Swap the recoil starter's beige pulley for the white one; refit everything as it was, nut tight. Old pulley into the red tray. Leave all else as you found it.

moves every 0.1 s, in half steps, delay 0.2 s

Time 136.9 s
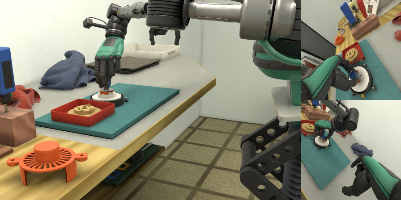C516 R511537563499600499400499509044t515506625i515587625m507543574r490540566l478539560e601507614 L464561513500600500528500596021t515473624i524438626m506436626r490460566l479461560e509506462

L502500498500612498500t501488498i499504498m500508497r500500497l501500497
L502500498500618498500t501488497i499505498
L502500498500618500500t500487497i499506498m499508497r500500497
L502500498500618500500t500486496m499509497r500500497l501500498
L502500498500618500500l501500498
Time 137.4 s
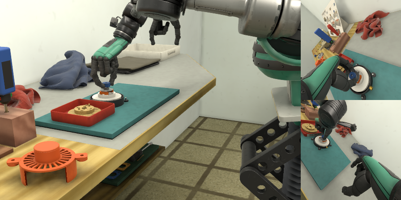C516 R511537563499600499400499509044t515506625i515587625m507543574r490540566l478539560e601507614 L465561513501600500595500530018t516470624i524438625m506437626r490460562l479461557e505498440

L500500498502618498500t500487496r500500497l500500498e507506397
L501500496502616498500l500500498
L501500496502614500500
L498500498502606500500r500499498l500499498e509522449
L498500498502596500500
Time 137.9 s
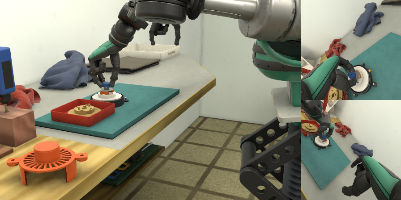C516 R511536563499600499400499509044t515506625i515587625m507543574r490540566l478539560e601508614 L465561512500600499576499435018t516470624i524438625m506437626r491460559l479461554e506500417

L498500498502590498500
L496500499500590498500t499487496r499499498l500499499
L496498499500590498500e490566525
L496500499500598498500
L497500497500608498500r500498499l500499499
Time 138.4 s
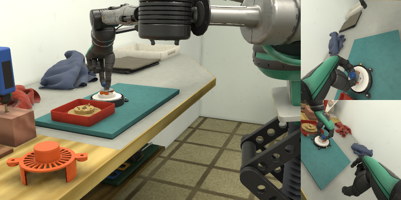C516 R511536563499600499400499509044t515506625i515587625m507543574r490540566l478539560e601507614 L465561512499600499514499401018t515470624i524438625m506437626r490459557l478459552e505510415

L498500500500618498500
L498500500500618498500
L500500500500586498500
L500500500500542498500
hold
